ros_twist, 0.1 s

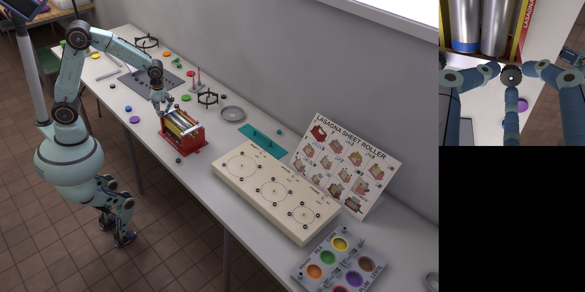R 346 -235 150, 0 0 -100, -92 38 0, 30, tips 0 -24 147, 20 10 147, -20 11 146. Base. Camera -436 -1447 1250, 51 51 -69, 71 -70 0

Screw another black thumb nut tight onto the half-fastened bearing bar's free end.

twist: {linear: {x: 0.000, y: 0.000, z: 0.000}, angular: {x: 0.00, y: 0.00, z: 0.00}}
gripper: {position: 0.037}
thumb: {thumb_x: 0.000, thumb_y: 0.014, thumb_z: 0.007}
index: {index_x: 0.000, index_y: 0.000, index_z: 0.000}
middle: {middle_x: 0.000, middle_y: 0.000, middle_z: 0.000}
cmd_vel: {linear: {x: 0.000, y: 0.000}, angular: {z: 0.00}}
